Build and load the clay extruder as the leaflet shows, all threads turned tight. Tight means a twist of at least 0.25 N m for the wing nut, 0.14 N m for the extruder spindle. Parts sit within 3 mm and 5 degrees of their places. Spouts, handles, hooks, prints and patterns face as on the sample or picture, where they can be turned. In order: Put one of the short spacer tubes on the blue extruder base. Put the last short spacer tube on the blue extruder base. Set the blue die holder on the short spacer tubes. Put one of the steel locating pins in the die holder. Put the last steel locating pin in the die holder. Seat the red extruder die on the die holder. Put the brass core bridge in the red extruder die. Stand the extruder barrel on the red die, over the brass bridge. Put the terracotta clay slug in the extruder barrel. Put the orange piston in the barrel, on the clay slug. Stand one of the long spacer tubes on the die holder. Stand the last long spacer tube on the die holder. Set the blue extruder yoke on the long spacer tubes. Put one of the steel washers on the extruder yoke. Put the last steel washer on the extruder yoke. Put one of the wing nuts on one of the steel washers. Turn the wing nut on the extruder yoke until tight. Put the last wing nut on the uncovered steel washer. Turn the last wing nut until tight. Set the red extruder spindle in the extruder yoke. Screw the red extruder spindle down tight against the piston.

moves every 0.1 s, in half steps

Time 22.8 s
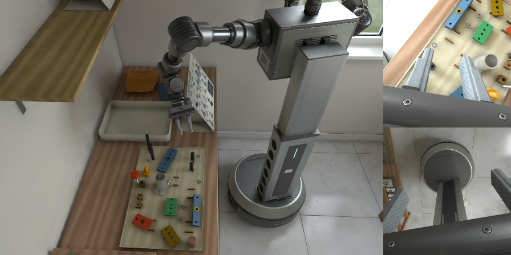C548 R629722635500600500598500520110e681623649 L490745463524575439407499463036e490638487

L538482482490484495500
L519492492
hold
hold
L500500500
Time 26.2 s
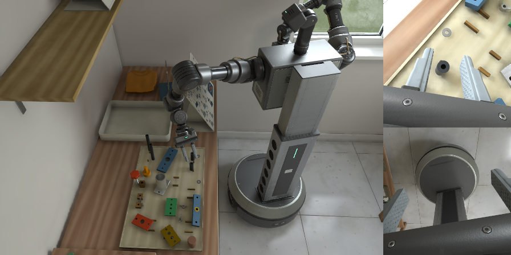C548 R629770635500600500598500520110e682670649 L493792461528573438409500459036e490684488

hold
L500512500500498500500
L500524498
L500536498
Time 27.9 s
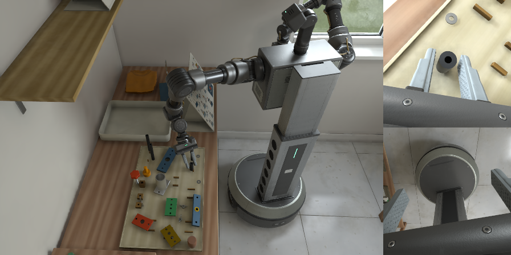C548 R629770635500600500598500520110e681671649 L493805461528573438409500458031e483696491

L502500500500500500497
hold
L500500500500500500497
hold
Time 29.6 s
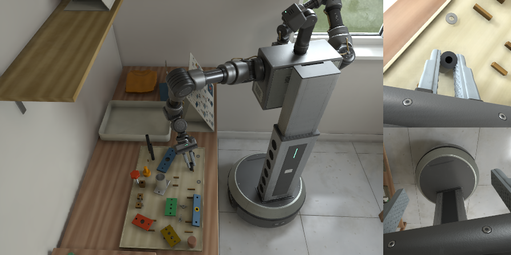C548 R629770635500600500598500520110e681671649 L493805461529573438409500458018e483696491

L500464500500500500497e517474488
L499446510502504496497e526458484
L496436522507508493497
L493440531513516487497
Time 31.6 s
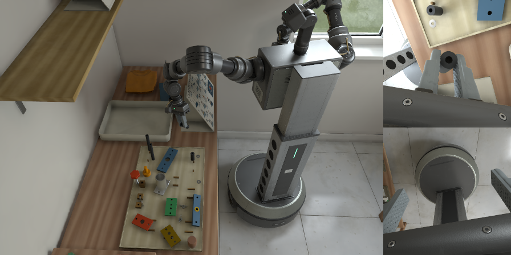C548 R629770635500600500598500520110e681671649 L483772501521594474426533559018e503666488

L487480551527534495497
L487482551526534497497
L487482551526534499497
L487482551524534500497
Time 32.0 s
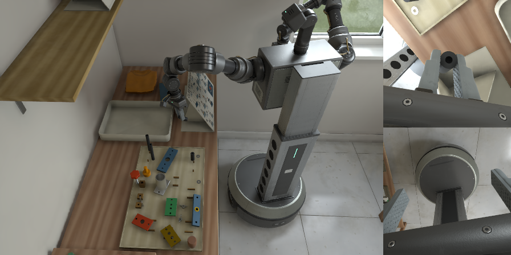C548 R629770635500600500598500520110e681671649 L480768511518597486443522580018e506664487

L487482551524534502497
L487482551524534502497
L489482551526534503497
L487482551526534504497
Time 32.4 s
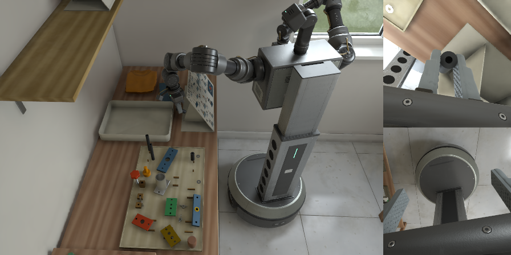C548 R629770635500600500598500520110e681671649 L478765522515599499464506593018e507664485

L487484551524534506497
L487484551523534508497
L487484553523534508497
L487482553523534510497e495536473
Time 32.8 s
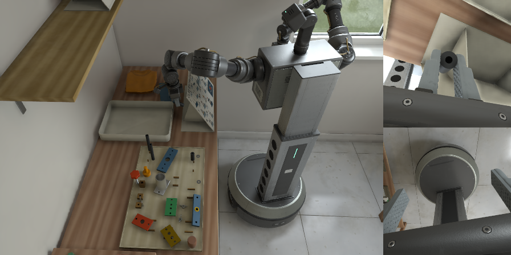C548 R629770635500600500598500520110e681671649 L475761532511599512488490599018e509666483

L487484553523534510497e487554467
L485484551521534512497e486548475
L485484551521534512497
L487484551521534514497
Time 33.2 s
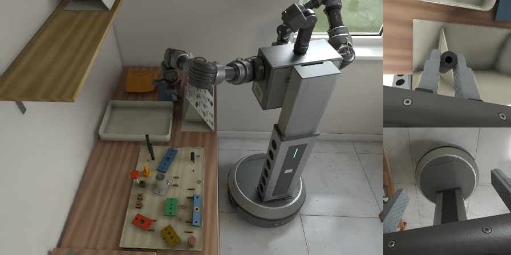C548 R629770635500600500598500520110e681671649 L472759541507597523510477597018e506674478

L489484553521534516497
L487484553519534516497
L485484553518534518497
L485486553518532518497
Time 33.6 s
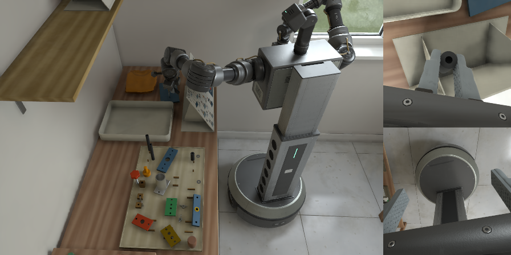C548 R629770635500600500598500520110e681671649 L469755553503593536538466586018e504678478

L487486553518532520497
L487484553518534520497
L487484553516532522497
L487486555516532524497
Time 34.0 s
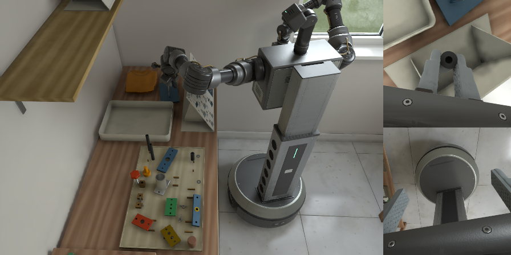C548 R629770635500600500598500520110e681671649 L466752564499589546561464570018e501681478

L487488553514532523497
L487488555514532523497
L487488555514532523497
L487488555514530525497
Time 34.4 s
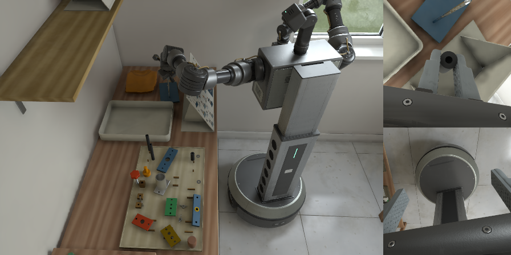C548 R629770635500600500598500520110e681671649 L464750575496584555581470551018e496684481

L485488553511530527497
L485490555511530527497
L485492555511530527497
L486496557511530529497
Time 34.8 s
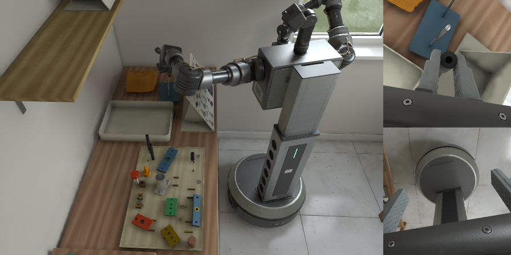C548 R629770635500600500598500520110e681671649 L460748586493578562594484531018e491687485

L487500553509528529497
L490508543508524525497
L491514533506520521497
L494510518505512515497
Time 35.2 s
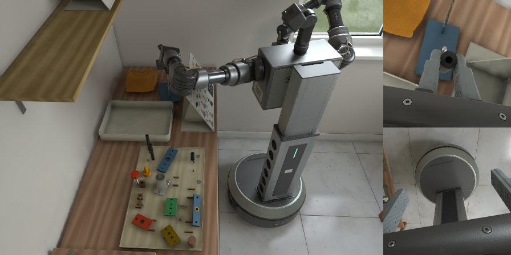C548 R629770635500600500598500520110e681671649 L458750594491574567599499514018e486691489

L499504506501504506497
L502500498500500502497
hold
hold
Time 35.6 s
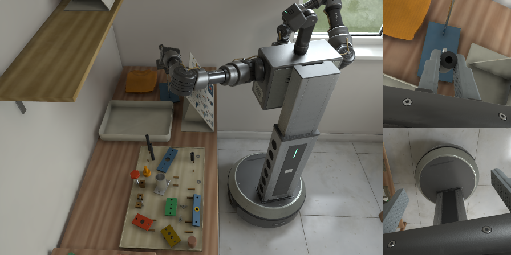C548 R629770635500600500598500520110e681671649 L458750595490573567599500514018e486691489

L499502508500500498497
L496502518500500498497
L495504528500500500497
L495504532500500500497
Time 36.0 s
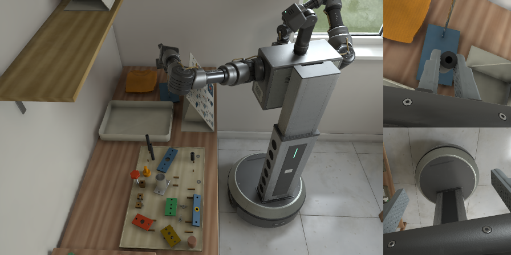C548 R629770635500600500598500520110e681671649 L458751598491573567599500514018e484692491

L497504530500500500497
L498504524500500500497
L499506512500500500497
L500508504500500500497
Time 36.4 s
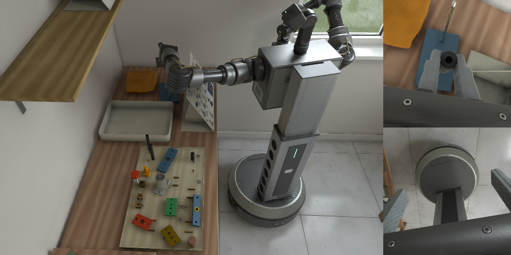C548 R629770635500600500598500520110e681671649 L457752602491574567599499514018e481693496

L500510500500500500497
L502508500500500500497
L502508500500500500497
L500508500500500500497
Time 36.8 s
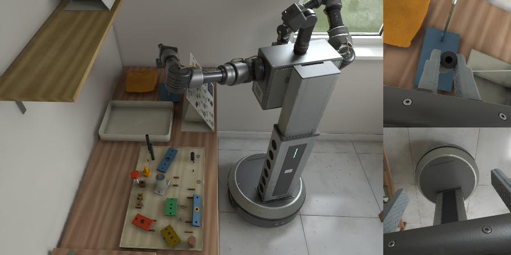C548 R629770635500600500598500520110e681671649 L457754602491574567599499514018e481694496

L500506500500500500497
L500502500500500502497
L500500500500500502497
L500498498500500500497
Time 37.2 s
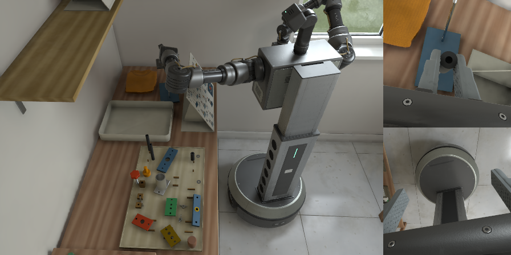C548 R629770635500600500598500520110e681671649 L457755602491574567599500514018e480694496

L500498498500500500497
L500502500500500500497
L500506500
L500510500500500500497
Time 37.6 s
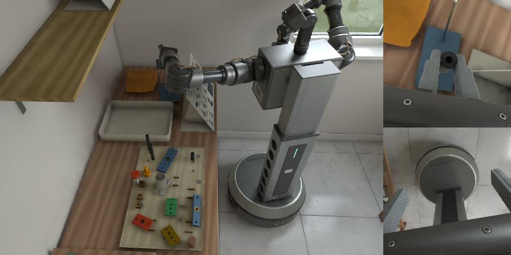C548 R629770635500600500598500520110e681671649 L457755602491574567599500514018e480694496

L500510500500500500497
L502510500
hold
hold
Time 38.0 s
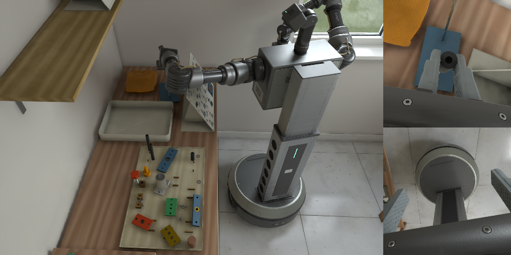C548 R629770635500600500598500520110e681671649 L457757602491573567599500514018e480695496

hold
L500498500500500500497
L500498500500500500497
L500498498500500500497
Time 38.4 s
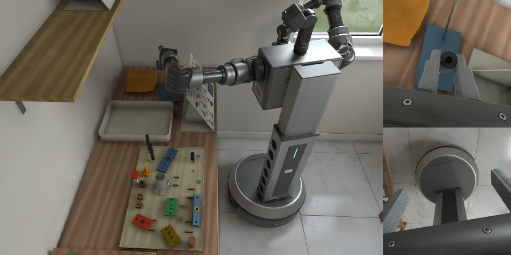C548 R629770635500600500598500520110e681671649 L457757602491574567599500514018e480695496

L500508500500500500497
L500522500502500500497
L502542500500500500497
L500560500500500500497e489526505
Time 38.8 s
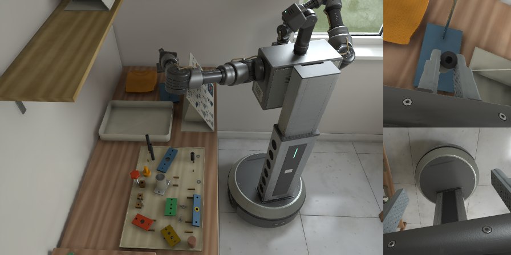C548 R629770635500600500598500520110e681671649 L457762602491574567599500514018e480696496

L500572500500500500497
L500578500500500500497
L500578498
L502578498
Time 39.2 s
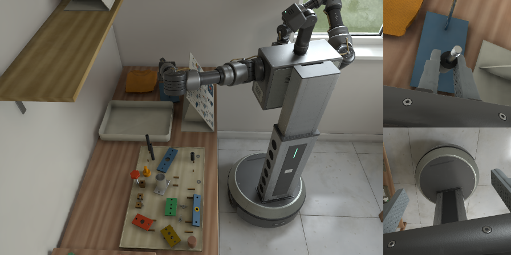C548 R629770635500600500598500520110e681671649 L457778602491574567599500513018e477701499

L500578500
L500578500
L500578500
L500578498
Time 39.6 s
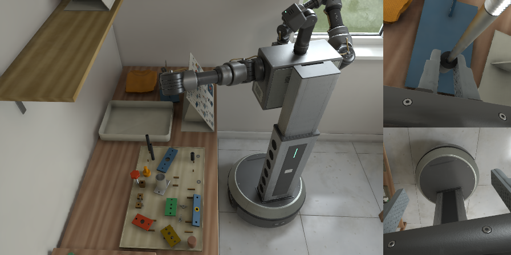C548 R629770635500600500598500520110e681671649 L457794602491574567599500513018e474706504

L500568500500500500497
L502552498
L502534500500500500497
L502524500500500500497
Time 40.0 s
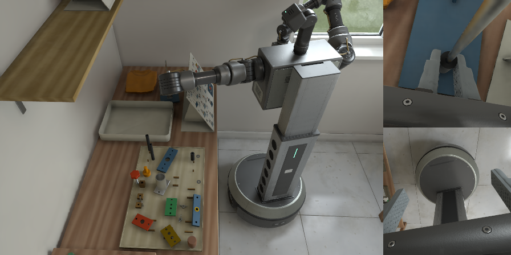C548 R629770635500600500598500520110e681671649 L457804602491574567599500513018e471710509

L500514500500498500497
L500506500500500500497
L500502498500500500500
hold
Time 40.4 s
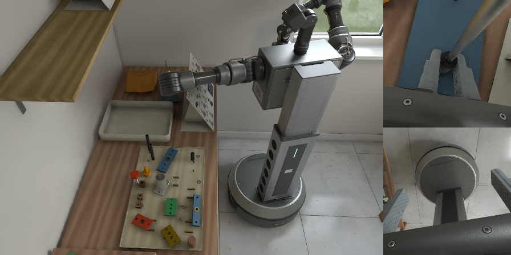C548 R629770635500600500598500520110e681671649 L457805602491573567599500514018e471711510

L500502500500500500497
L500502500500500500497
L500502500500500500497
L502502500500500500510
R500500500
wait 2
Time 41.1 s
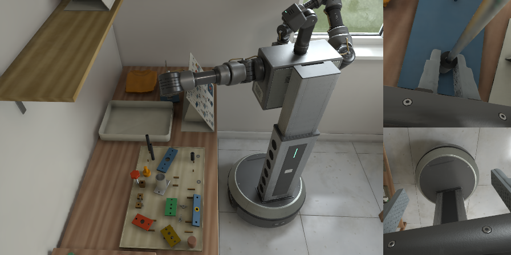C548 R629770635500600500598500520110e681671649 L457805602491573568599500514024e471711510

hold
L500500500
hold
hold
L501486488500500500508
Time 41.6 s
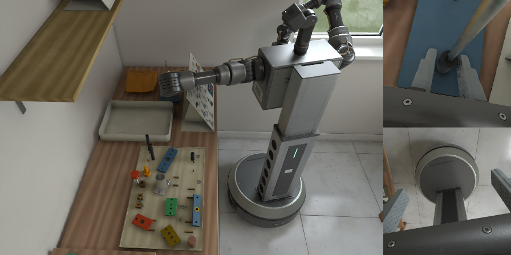C548 R629770635500600500598500520110e681671649 L457805602491573568599500513035e471711510

L504474478e513486473
L505466466498496496500e520478458
L508464461497490490500
L506466460496482480500
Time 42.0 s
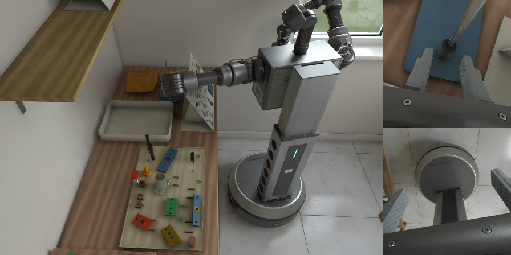C548 R629770635500600500598500520110e682671649 L458798595491574566598496518036e474707503

L507470465497478472500
L507476467495474469500
L509478467493472469500
L509478467493472469500
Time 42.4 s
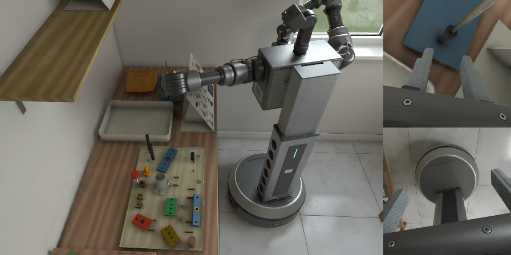C548 R629770635500600500598500520110e682671649 L460794589495578562590477536036e478702498

L508478463493472469500
L510480463493472469500
L510482463491472471500
L510482463491472471500
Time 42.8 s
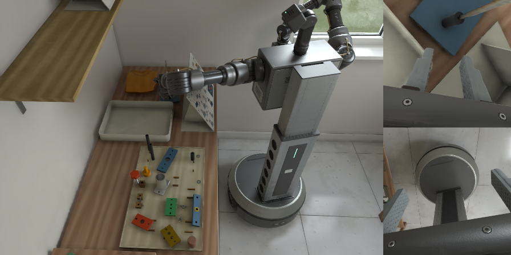C548 R629770635500600500598500520110e682671649 L461790581500582557575462554036e481697493

L512484463491472471500
L512484461489470473500
L512486463489472473500
L510486461487470473500e513486485
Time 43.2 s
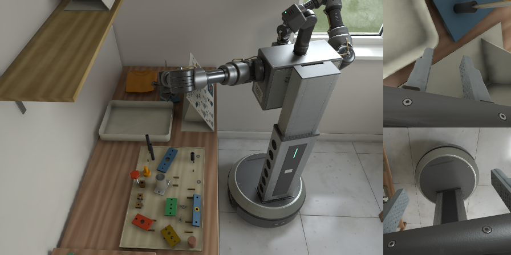C548 R629770635500600500598500520110e682671649 L464786573506585552554454570036e485693491

L510488461487470473500
L512488459486470475500
L512492459486470475500
L514490459484470474500
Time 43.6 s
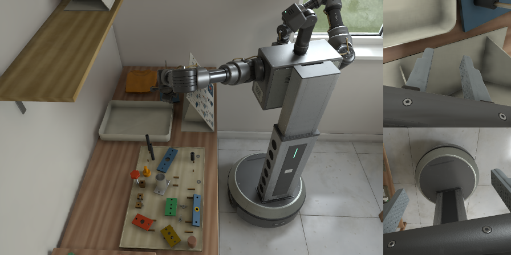C548 R629770635500600500598500520110e681671649 L466784565511588545528454584036e488690488

L512490461484470476500
L512492461482470476500
L512494459482470478500
L514494459482470478500
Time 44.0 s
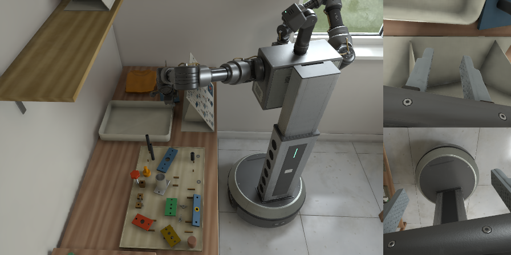C548 R629770635500600500598500520110e681671649 L468783557516591537503462592036e490686487

L514496459482470478500
L514496459482468478500
L514496459480468480500
L512498459480470482500
